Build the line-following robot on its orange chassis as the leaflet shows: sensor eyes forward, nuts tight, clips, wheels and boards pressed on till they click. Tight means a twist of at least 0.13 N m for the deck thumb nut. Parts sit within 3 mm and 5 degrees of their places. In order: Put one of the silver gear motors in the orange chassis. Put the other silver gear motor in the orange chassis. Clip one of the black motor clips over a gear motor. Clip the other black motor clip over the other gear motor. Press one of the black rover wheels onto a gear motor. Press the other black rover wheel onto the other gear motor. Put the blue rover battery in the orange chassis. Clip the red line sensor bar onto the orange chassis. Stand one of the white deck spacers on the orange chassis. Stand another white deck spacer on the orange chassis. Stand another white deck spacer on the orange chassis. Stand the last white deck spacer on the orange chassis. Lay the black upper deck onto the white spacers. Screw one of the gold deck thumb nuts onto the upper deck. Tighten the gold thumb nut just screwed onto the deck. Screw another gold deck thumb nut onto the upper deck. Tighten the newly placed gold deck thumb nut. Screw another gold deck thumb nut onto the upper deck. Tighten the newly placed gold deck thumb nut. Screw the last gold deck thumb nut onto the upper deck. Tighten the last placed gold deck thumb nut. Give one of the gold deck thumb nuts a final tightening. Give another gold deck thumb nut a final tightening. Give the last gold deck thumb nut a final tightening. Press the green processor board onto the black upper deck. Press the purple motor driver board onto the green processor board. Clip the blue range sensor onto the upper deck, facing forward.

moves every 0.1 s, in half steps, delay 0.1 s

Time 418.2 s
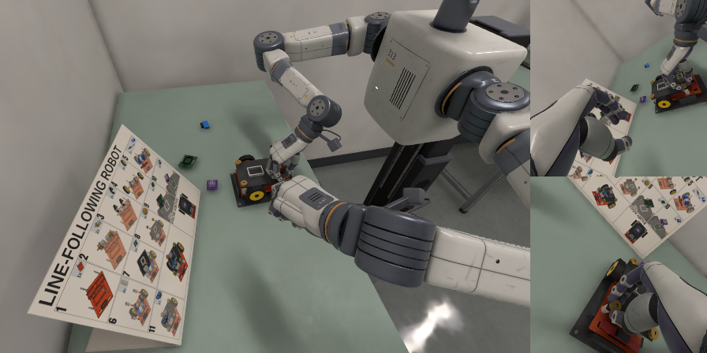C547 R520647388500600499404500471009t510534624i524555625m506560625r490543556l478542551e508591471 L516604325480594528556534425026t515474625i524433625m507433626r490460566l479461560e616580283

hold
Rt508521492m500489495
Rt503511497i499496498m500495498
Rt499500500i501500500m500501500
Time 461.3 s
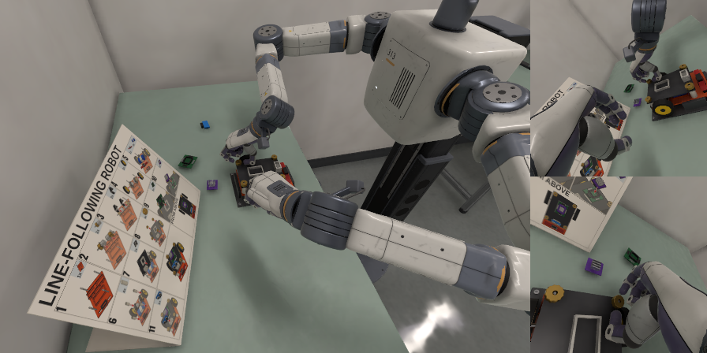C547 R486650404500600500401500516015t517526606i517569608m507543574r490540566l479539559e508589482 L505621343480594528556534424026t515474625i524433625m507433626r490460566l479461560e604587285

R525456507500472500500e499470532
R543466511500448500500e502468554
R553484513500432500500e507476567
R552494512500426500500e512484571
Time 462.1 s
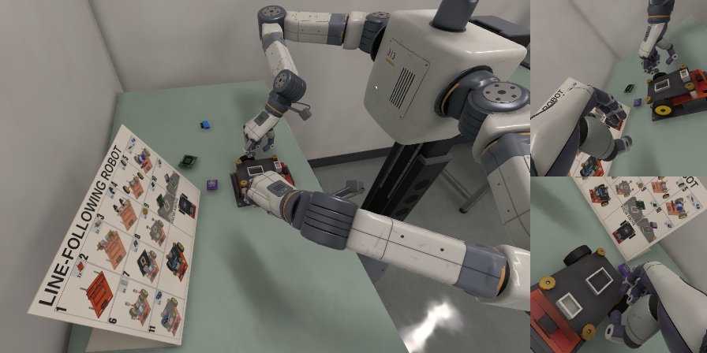C547 R503643408500600500420500440015t517526606i517569608m507543574r490540566l479539559e511581503 L505621343480594528556534425026t515474625i524433625m507433626r490460566l479461560e604587285

R552508512500434500500
R543516511500450500500
R532518506499470497500
R513512501499488497500
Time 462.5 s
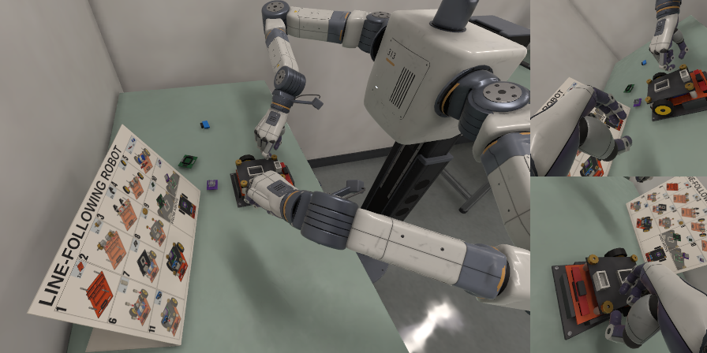C547 R513645410499600500451500413015t517526606i517569608m507543574r490540566l479539559e514579512 L505621344480594528556534425026t515474625i524433625m507433626r490460566l479461560e604587285

R502504501
hold
hold
R500510500
R502518501
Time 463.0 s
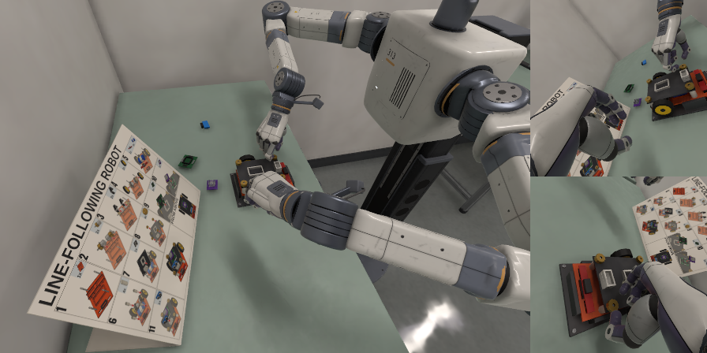C547 R514646410500600500454500411015t517526606i517569608m507543574r490540566l479539559e515580513 L505621343480594528556534424026t515474625i524433625m507433626r490460566l479461560e604587285

R502522501e499506493
R500518500e499506493
R498512499
R500506500
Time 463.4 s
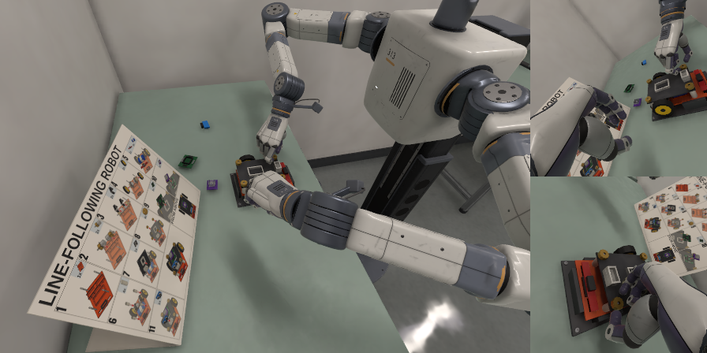C547 R514650410500600500454500411015t517526606i517569608m507543574r490540566l479539559e514581512 L505621343480594528556534424026t515474625i524433625m507433626r490460566l479461560e604587285

R500502500
hold
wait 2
Rt501505500i500495500
hold
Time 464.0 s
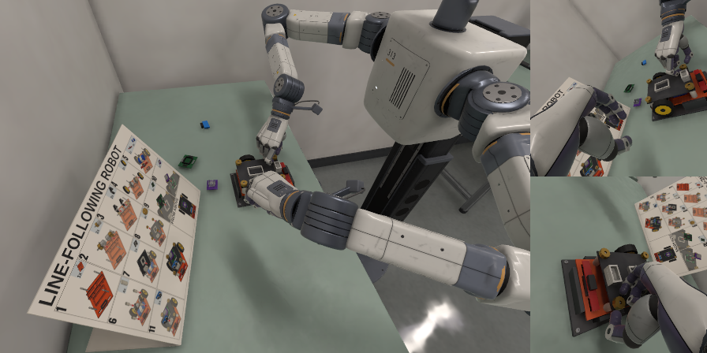C547 R514651410500600500454500411015t517526606i517569608m507543574r490540566l479539559e515582512 L505621343480594528556534424026t515474625i524433625m507433626r490460566l479461560e604587285

Ri501495500
Ri501495500
Rt500501500i501495500
Rt500502500i500500499
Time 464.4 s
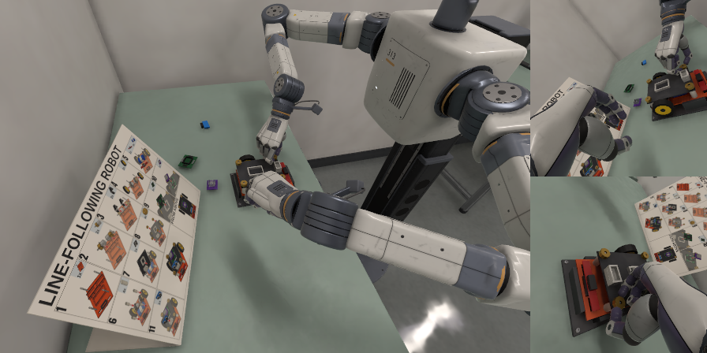C547 R514651410500600500454500411007t518531607i518562608m507543574r490540566l479539559e515582512 L505621343480594528556534424026t515474625i524433625m507433626r490460566l479461560e604587285

Rt500499500i500499499
Rt501507496i502491495m500500499r500500499l500500499
Rt502515492i503483491m500500497r500500497l500500497
Rt502520489i504479487l501500497
R502500501500510500500m500500497r500500497
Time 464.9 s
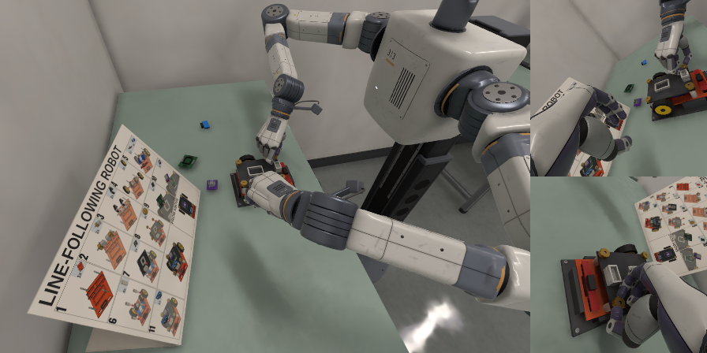C547 R513651410500600500453500411006t518532606i520561608m507544572r490540564l479539558e515582512 L505621343480594528556534424026t515474625i524433625m507433626r490460566l479461560e604587285

R502500501500530500500t502521488i503478486m500500497r500500497l501501497
R502500501500546500500m500500497
R501500503500552500500m500500497r500500497
R501502503500552500500m500500497r500500497l500500498e490522467
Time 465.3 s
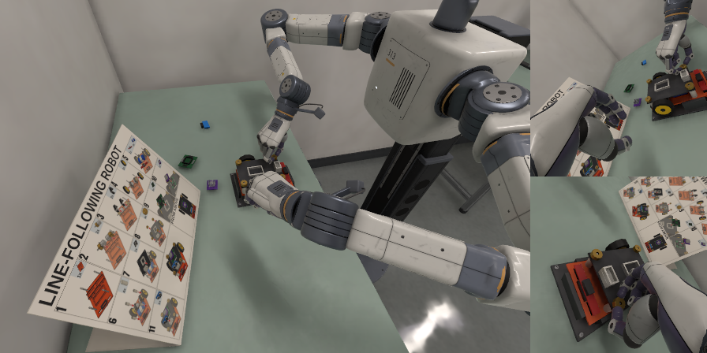C547 R514650410500600500435500424005t516532607i519561609m507544569r490540561l479540554e514585510 L505621343480594528556534424026t515474625i524433625m507433626r490460566l479461560e604587285

R501502503502552501500
R501502503502552501500m500500497r500501497l500501498
R501502503500554500500
R501502503500554500500e490522449
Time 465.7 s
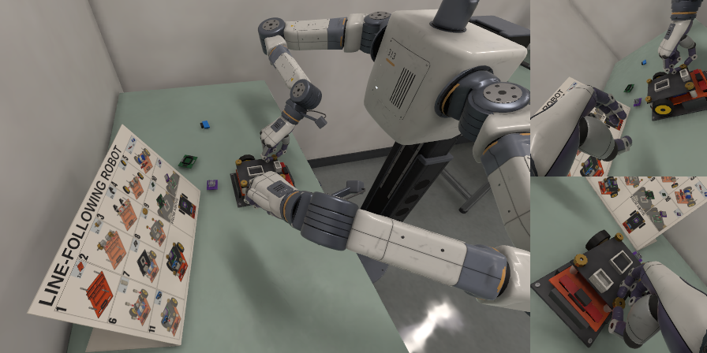C547 R514650410500600500412500453005t515533607i519561609m507544565r490541558l479540552e512590503 L505621343480594528556534424026t515474625i524433625m507433626r490460566l479461560e604587285

R503502503502552501500t506520487m500501498r500501499l500501499
R503502503503552499500
R503502503501552498500
R503502503500542500500i504478485r499501499
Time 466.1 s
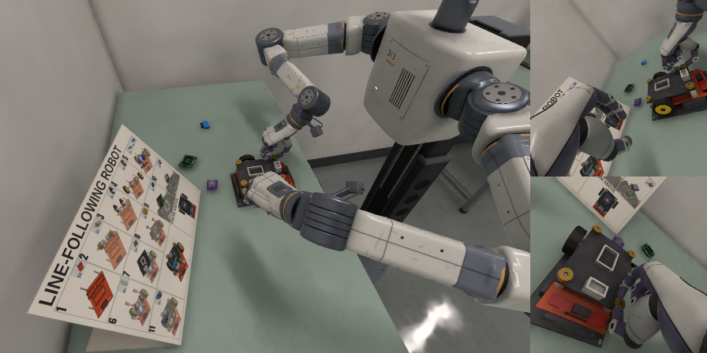C547 R514650410500600500401500488005t515532607i519561609m507545563r490542557l478542551e510595493 L505621343480594528556534425026t515474625i524433625m507433626r490460566l479461560e604587285

R503502503500522500500
hold
hold
Rt505516492i503483490
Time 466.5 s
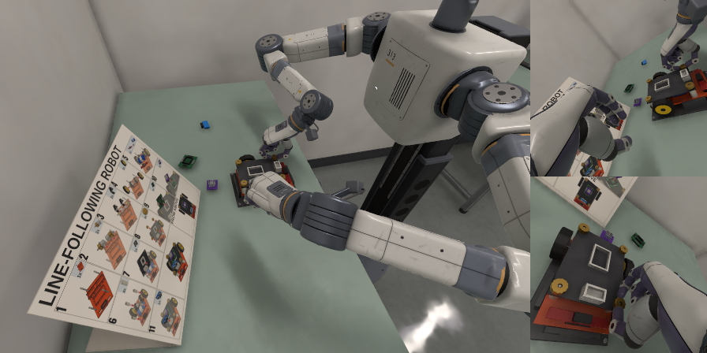C547 R514650410499600499400499502005t515533607i519561609m507545563r490542556l478542551e511598488 L505621343480594528556534425026t515474625i524433625m507433626r490460566l479461560e604587285

Rt502506497i501493497
R502500505t500499500i500501500
Rt500496500i500503500
Rt500494500i500505500
Rt501492502i499508499m500499505r500500503l500498504
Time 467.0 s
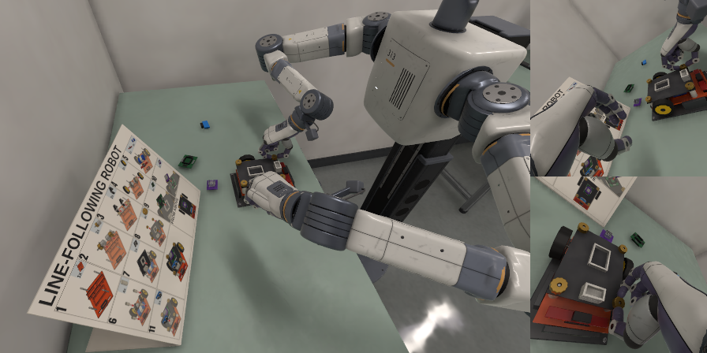C547 R514650410500600500400500502008t515531607i518563609m507545563r490542556l478542551e511598488 L505621343480594528556534424026t515474625i524433625m507433626r490460566l479461560e604587285

Rt502496500i499506499m500498507r500499504l500499503
R501500498i499502499m500499509r500498507l501498506
Rr500500504l501499504e498490495
Rm500501504r500500504l500500503
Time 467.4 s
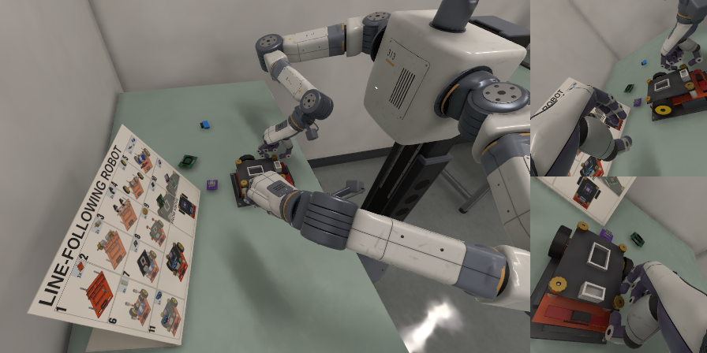C547 R514650411500600500400500503017t516525607i517570608m507543570r490541560l478540555e511598488 L505621343480594528556534424026t515474625i524433625m507433626r490460566l479461560e604587285

R500500500500494500500r500500502l500500502
R498500499501458498500r500500502
R496500500501418498500r500500502
R497500501500396500500r500499501l501500501e513452598
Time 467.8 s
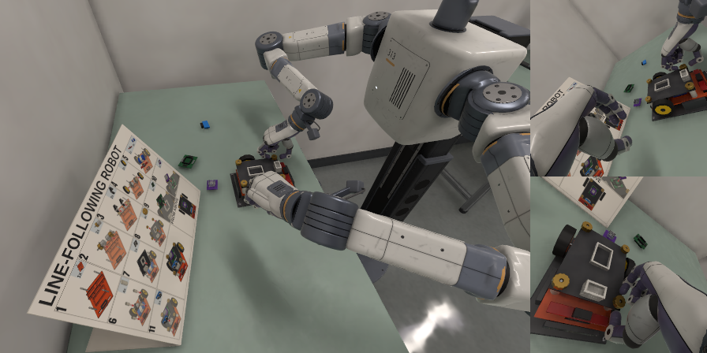C547 R514651410500600500400500492016t517525606i517569608m507544574r490541564l478539558e510596491 L505621343480594528556534425026t515474625i524433625m507433626r490460566l479461560e604587285

R499500502500396500500r500499501
R500498500497412501500
R499498497497434501500
R499498497498464499500e506478525
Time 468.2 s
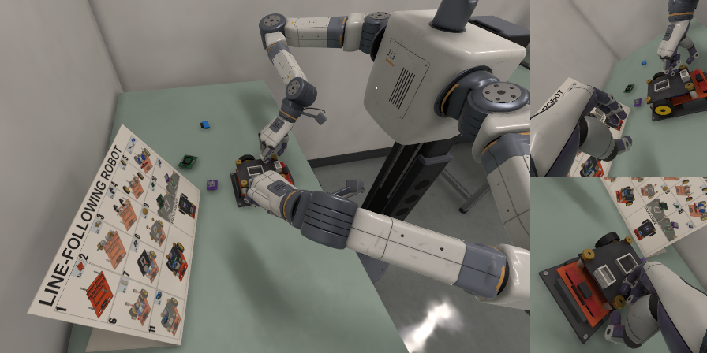C547 R514651411500600501428501430016t517525606i517569608m507544574r490540566l479539559e513587508 L505621344480594528556534424026t515474625i524433625m507433626r490460566l479461560e604587285

R498500499498488499500
hold
hold
hold
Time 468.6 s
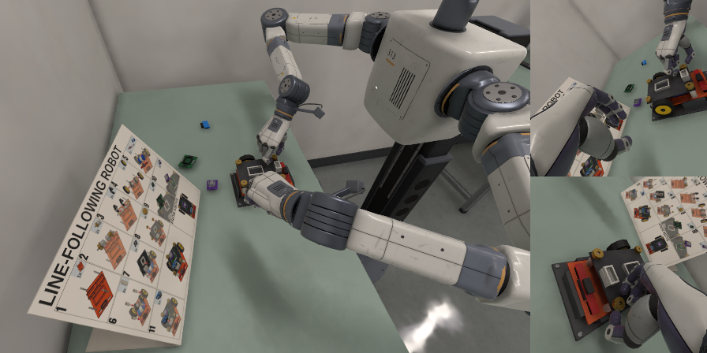C547 R514650410500600500440500420016t517525606i517569608m507544574r490540566l479539559e514585511 L505621343480594528556534424026t515474625i524433625m507433626r490460566l479461560e604587285

Rt501505500i501495500
hold
Ri501495500
Rt500502500i500495500
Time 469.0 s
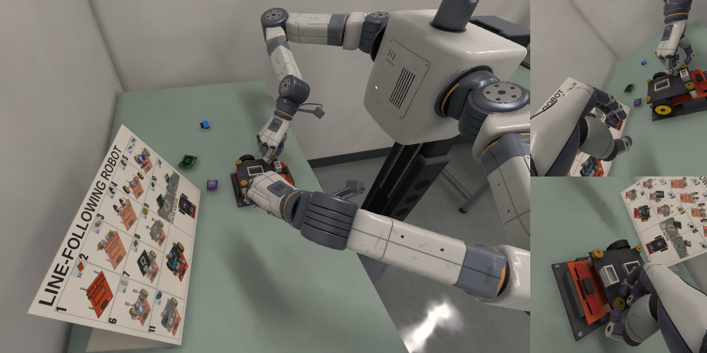C547 R514650410500600500440500420010t517529607i518565608m507544574r490540566l479539559e514585511 L505621343480594528556534424026t515474625i524433625m507433626r490460566l479461560e604587285

Ri500495500
Rt500502500i500495500
Rt500503500i500500499
Rt501506497i502492496m500500499r500500499l500500499
Rt502514492i503485491m500500497r500500497l500500497
Rt502520488i504479487
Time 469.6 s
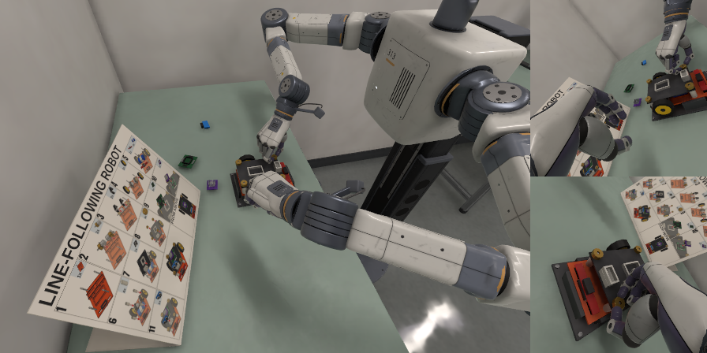C547 R514650410500600500440500420006t518532606i518561608m507544573r490540565l479539559e514585511 L505621343480594528556534424026t515474625i524433625m507433626r490460566l479461560e604587285

R502500501500510500500m500500497r500500497
R502500501500532500500t502522488i504478486m500500497r500500497l501501498
R502500501500548500500i504478486m500500497l501501498
R502502501500554500500m500500497r500500497l501501498e488524462
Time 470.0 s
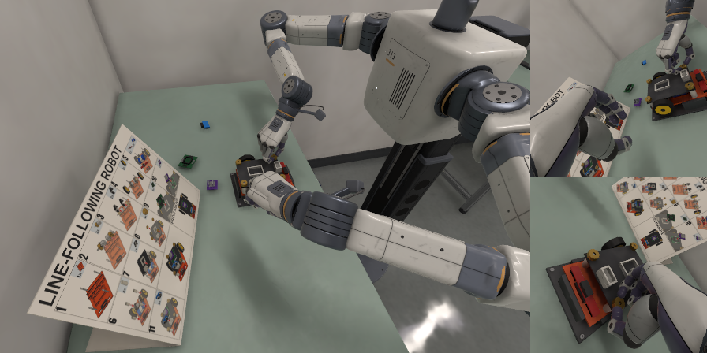C547 R514650410500600500430499429005t516532607i519561608m507544569r490540561l479540556e514586509 L505621343480594528556534424026t515474625i524433625m507433626r490460566l479461560e604587285

R501502503500554500500t505521487i504478485m500500497r500501497l500500498
R500502504501554498500
R500502504503554499500m500500497r500501497l500500498
R501502507502556501500e491522448
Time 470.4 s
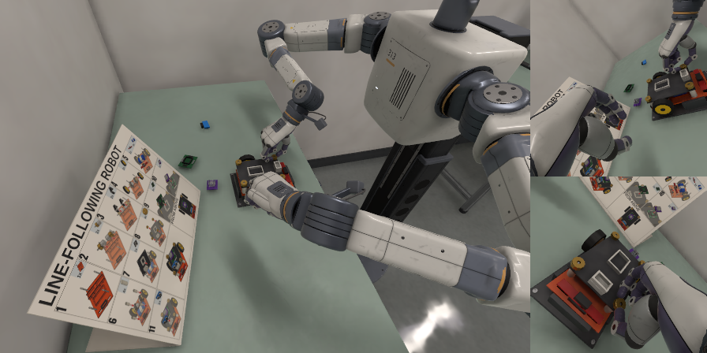C547 R514650410500600499409500459005t512532607i519561609m507544566r490541558l479540553e512591501 L505621343480594528556534425026t515474625i524433625m507433626r490460566l479461560e604587285

R501502507502556501500
R501502507501556498500t510521486m500501498r500501499l500501499
R503502508501546498500
hold
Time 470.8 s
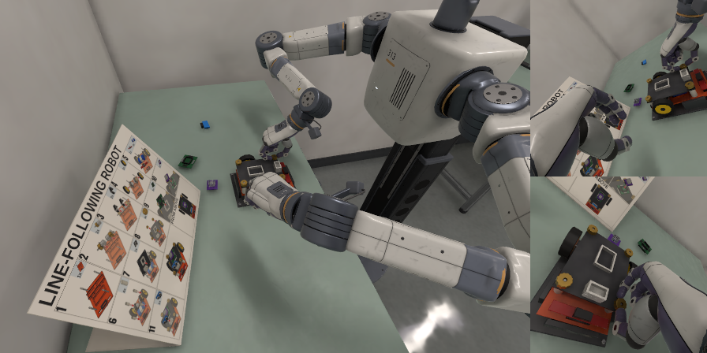C547 R514650409500600499400500496005t511533607i519561609m507545563r490542556l478541552e510596491 L505621343480594528556534425026t515474625i524433625m507433626r490460566l479461560e604587285

R502502510502508501500
hold
Rt512521486r499501499
hold
Rt509517491i502482489r500501500
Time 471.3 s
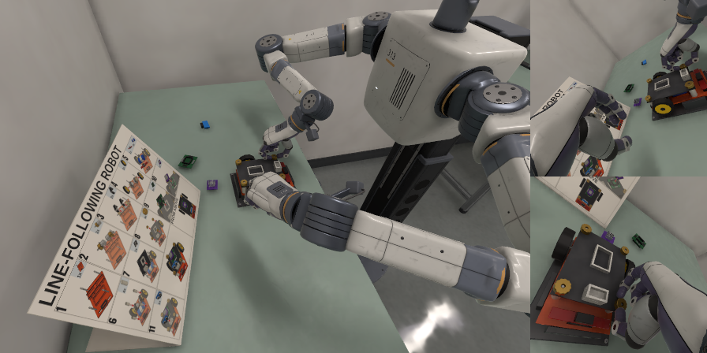C547 R514650409500600499400500501006t512533607i519561609m507545562r490542556l478541551e511598488 L505621343480594528556534425026t515474625i524433625m507433626r490460566l479461560e604587285

Rt502506497i500493497r501500500
Rt498499500i499501500
Rt498497500i499503500r500499500
Rt498494500i499506500
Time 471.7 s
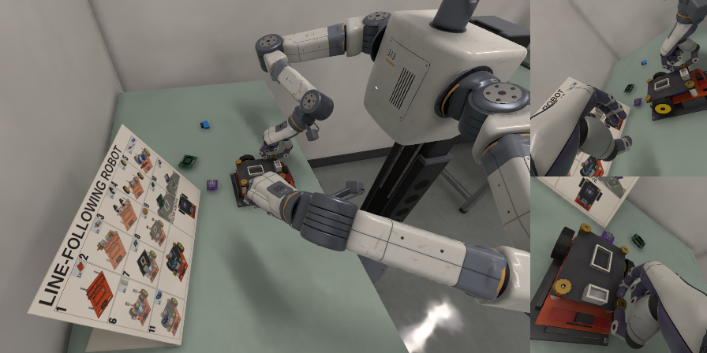C547 R514650410500600500400500502006t512532607i519562609m507545562r491543556l478541551e510598488 L505621343480594528556534425026t515474625i524433625m507433626r490460566l479461560e604587285

Rt502491500i499508499m500499505r500498504l500499504
Rt504495500i498506498m500499506r500499504l500499503
Rt505498500i499502499m500500506r500499507l501498506
Rt503501500m499500506
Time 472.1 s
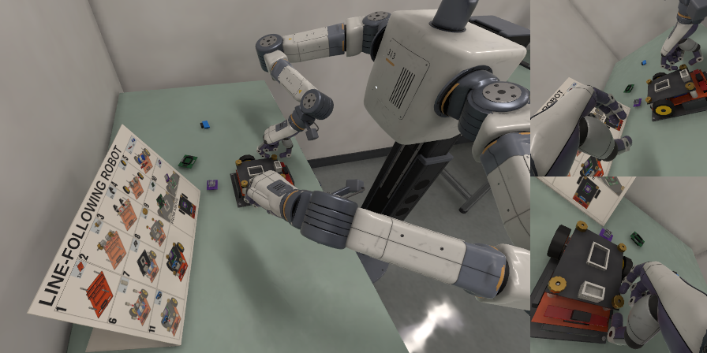C547 R514650411500600500400500502018t514524607i518570608m507544567r490541560l478540554e511598488 L505621344480594528556534424026t515474625i524433625m507433626r490460566l479461560e604587285

Rt502501500m499500506r500500504l501499504
hold
Rr500500502
Rl500500501
hold
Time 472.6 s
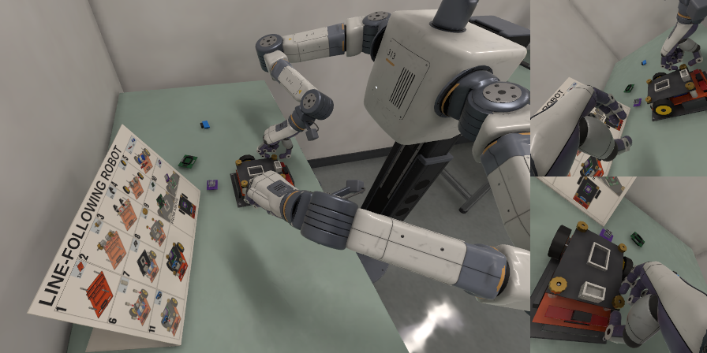C547 R514650411500600500400500502016t517525607i518569608m506544574r491540565l479539559e511598488 L505621344480594528556534424026t515474625i524433625m507433626r490460566l479461560e604587285

R498484499t500494500i499505500e496486498
R495456502e491464500
R465448504500502500500e488436508
R416466511500506500500e493442530
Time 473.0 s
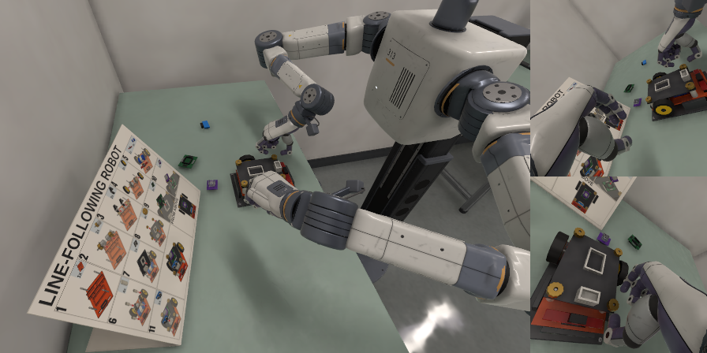C547 R513645411500600500400500502023t517520607i517573608m506544574r490540566l479539560e510595488 L505621343480594528556534424026t515474625i524433625m507433626r490460566l479461560e604587285

R380492514501510498500e500466539
R362512520501512498500e504488530
R360524519500514500500e505510518
R361528517499514502500
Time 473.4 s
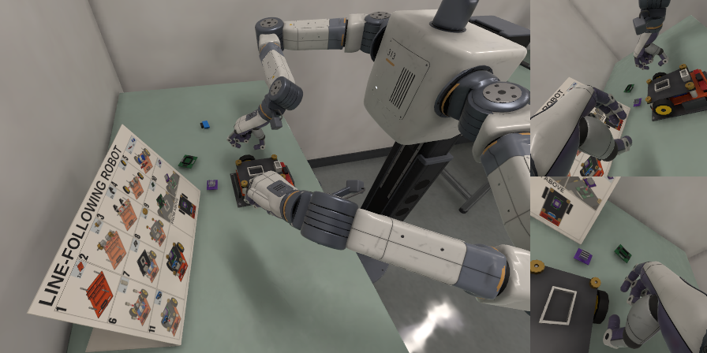C547 R489644414501600501400501510025t517520607i517574608m506544574r490540566l479539560e509587494 L505621344480594528556534424026t515474625i524433625m507433626r490460566l479461560e604587285

R360528519499514502500
R358528518499514502500
R366530517499514502500e495506467
R377532515499510502500
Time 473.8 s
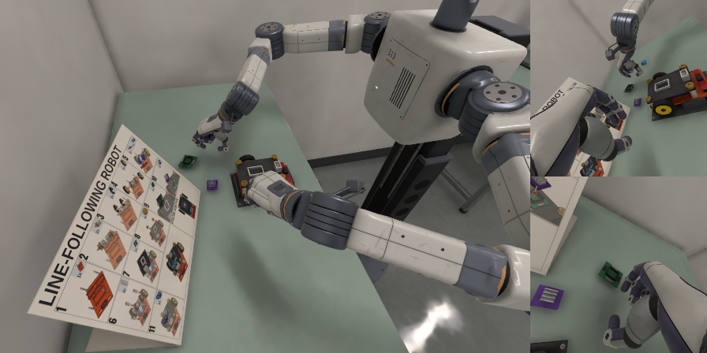C547 R460650417501600500402501520025t517520607i517574608m506544574r490540566l479539560e509590493 L505621343480594528556534424026t515474625i524433625m507433626r490460566l479461560e604587285

R402532513499508502500
R439540508
R470536504501502503500
R489520500
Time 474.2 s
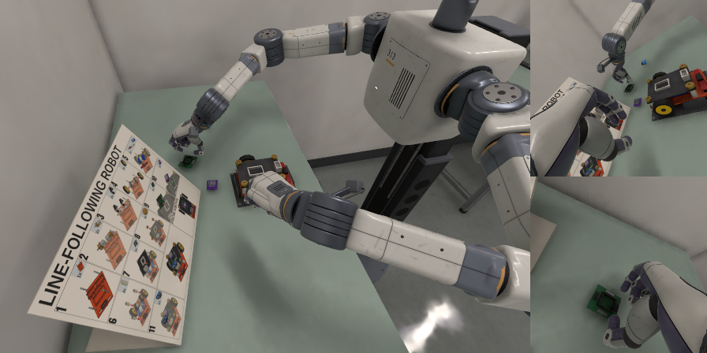C547 R442657420501600500403501525025t517520607i517574608m506544574r490540566l479539560e509592485 L505621343480594528556534424026t515474625i524433625m507433626r490460566l479461560e604587285

R498508499
hold
hold
R499516497500498500500
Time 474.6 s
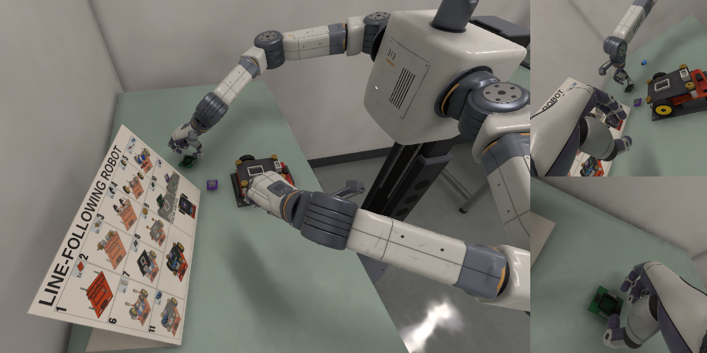C547 R441658420500600500403500525025t517520607i517574608m506544574r490540566l479539560e509594484 L505621343480594528556534424026t515474625i524433625m507433626r490460566l479461560e604587285

R497530497500496500500
R498536495500494500500
R499530497
R500518500
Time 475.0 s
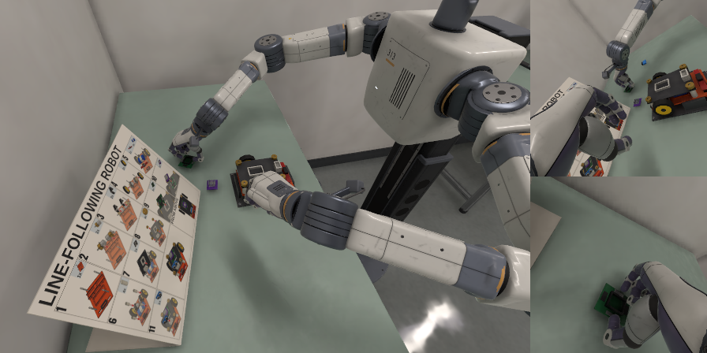C547 R441664419500600500402500522025t517520607i517574608m506544574r490540566l479539560e509596482 L505621343480594528556534424026t515474625i524433625m507433626r490460566l479461560e604587285

hold
hold
hold
R500502500t500506500i500495500
hold
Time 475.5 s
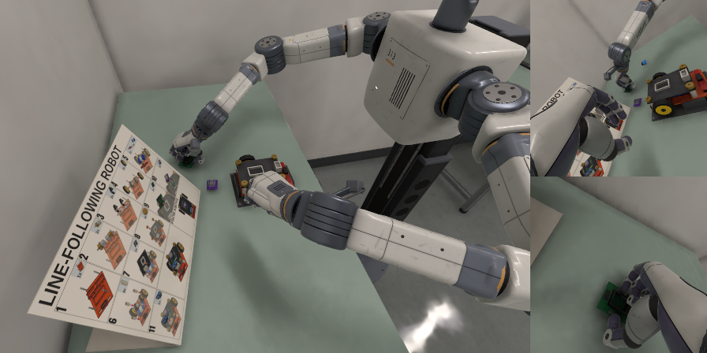C547 R441665419500600500402500522025t517520607i517574608m506544574r490540566l479539560e510597482 L505621343480594528556534424026t515474625i524433625m507433626r490460566l479461560e604587285

Ri500495500
Ri500495500
Ri500495500
Rt501501500i501495500
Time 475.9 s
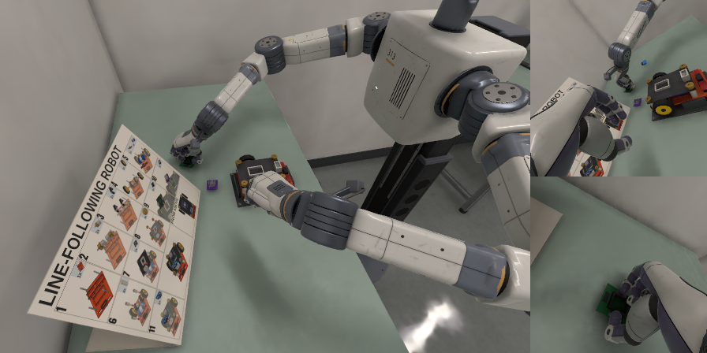C547 R441665419500600500402500522016t517525607i517569608m506544574r490540566l479539560e510597482 L505621343480594528556534424026t515474625i524433625m507433626r490460566l479461560e604587285

Rt500497500i501495500
Ri501495500
Rt500503499i500498499
Rt500508498i500498498m500500497r500500497l500500498
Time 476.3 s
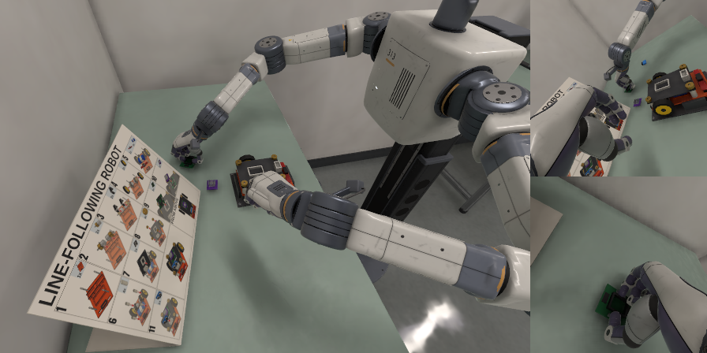C547 R441665419500600500402500522016t517523607i518563608m506544574r490540566l479539560e510597482 L505621343480594528556534424026t515474625i524433625m507433626r490460566l479461560e604587285

Rt501511497i501496497l501500497
Rt501508497i501494497m501500497
Rt501508497i501492497m501500497r500500497l501501497
Rm500500497
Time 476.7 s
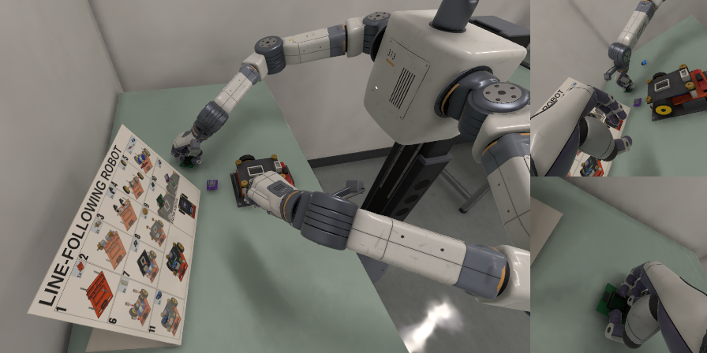C547 R441665419500600500402500522012t517527606i518565608m506544571r491540563l479539557e510597482 L505621343480594528556534424026t515474625i524433625m507433626r490460566l479461560e604587285

Rm500500497r499500497l500500498
Rm500500497r499500497l500500498
R500488500
R500464500m500500497r500501497l500501498e496476509
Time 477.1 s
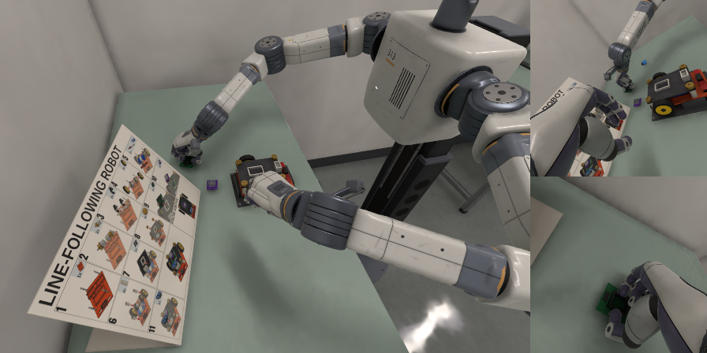C547 R441665419500600500402500522012t518527607i517565608m506544567r490540560l479539554e510597482 L505621343480594528556534424026t515474625i524433625m507433626r490460566l479461560e604587285

R504432500500494500500e493460521
R512402497500482500500e492448533
R533402486498464499500t500507497i502491496m500501498r500501499l500501499
R555426474498442499500
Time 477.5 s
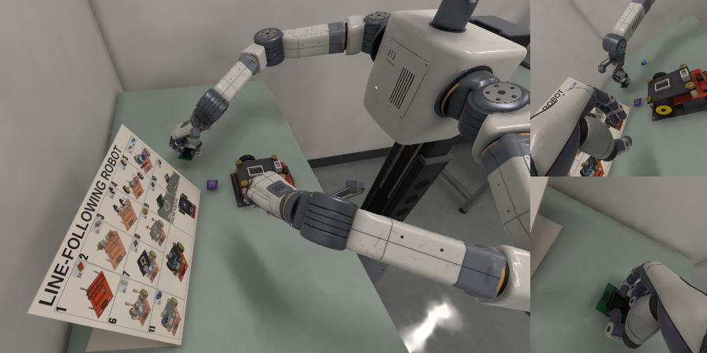C547 R442653419500600500401500516012t518527607i517565608m506544564r490541557l479540552e509591486 L505621343480594528556534425026t515474625i524433625m507433626r490460566l479461560e604587285

R573460469498426499500
R576482468498422499500r500501499l500501499e511486555
R573494469498422499500
R568498469498420499500
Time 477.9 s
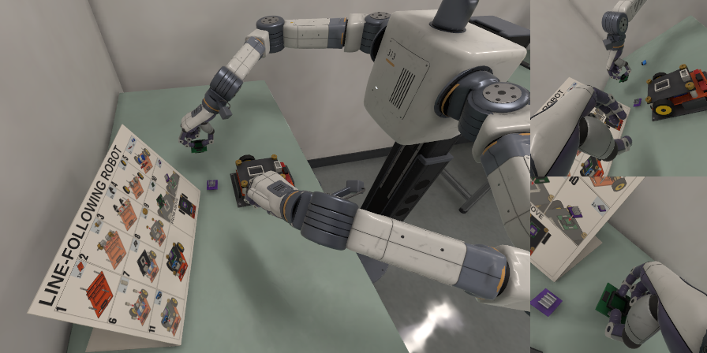C547 R455642413500600499405500470013t518527607i518565608m506545563r490542556l478542551e510585498 L505621344480594528556534425026t515474625i524433625m507433626r490460566l479461560e604587285

R568498471498420499500
R565498472498422499500
R565498472498422499500
R567498468497422501500e500500500
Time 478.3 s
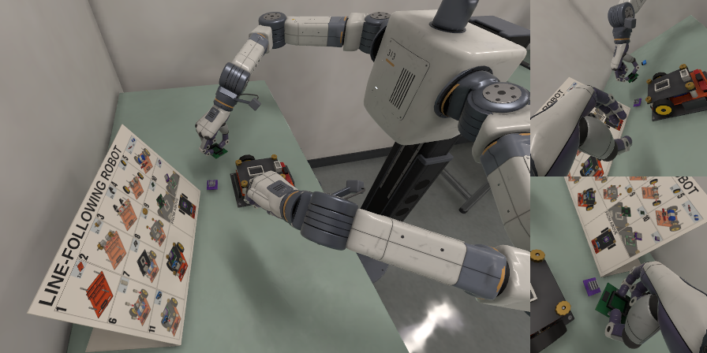C547 R469642407500600499435500424013t518527607i518565608m506545563r490542556l478542551e512585505 L505621343480594528556534425026t515474625i524433625m507433626r490460566l479461560e604587285

R569498467497422501500
R574498467498420499500
R577500464498424499500
R582502462498428499500
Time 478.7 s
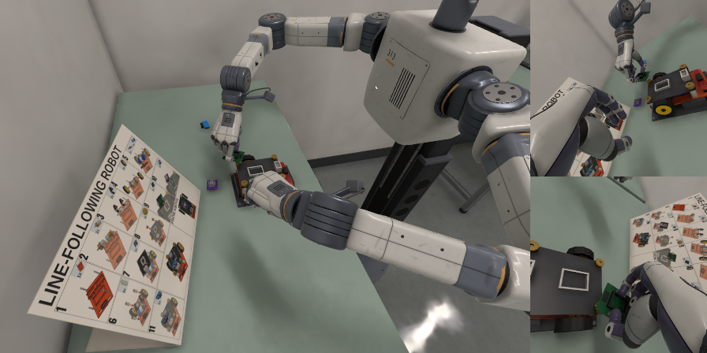C547 R484641401500600499486499401013t518527607i518565608m506545563r490542556l478542551e511586503 L505621343480594528556534424026t515474625i524433625m507433626r490460566l479461560e604587285

R572508466498444499500
R549518478498466499500
R527522488500484500500
R511514496
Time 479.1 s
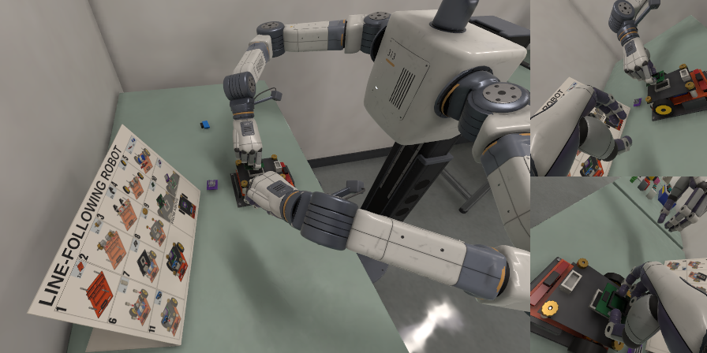C547 R498643395500600497525498403013t518527607i518565608m506545563r490542556l478542551e510591497 L505621343480594528556534424026t515474625i524433625m507433626r490460566l479461560e604587285

hold
hold
hold
R499502502503502493500e498494495
